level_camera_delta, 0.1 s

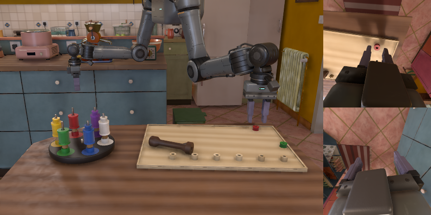R -485 409 1628, 0 100 0, -28 0 96, 94. L 310 339 901, -1 100 0, 100 1 -10, 35. Base. Camera 1247, 0 31 95, 100 1 0

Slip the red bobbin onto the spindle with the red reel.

R500500500 L499505499500500500500 B500500500
